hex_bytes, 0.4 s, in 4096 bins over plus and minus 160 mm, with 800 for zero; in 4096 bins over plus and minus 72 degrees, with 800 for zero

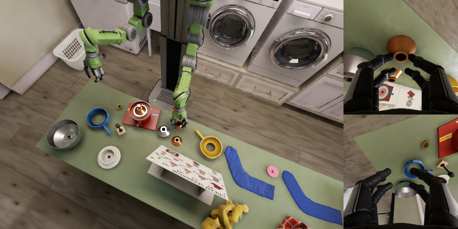R -450 836 648, -20 95 -26, 80 0 -60, 40, tips 18 -28 147, 18 28 147, -18 27 146, -18 -28 146. L 84 1041 415, 5 94 -34, 99 0 15, 30, tips 18 23 146, 18 -23 146, -18 -18 145, -18 17 145. Base. Camera 1080, 3 90 43, 100 -3 0

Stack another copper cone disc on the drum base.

800800800800800800AD28008008008008008008008008008008008007896AD50F8457FD8B9E3C8007BC7F78008467F78008457F18007BA7F1800800800
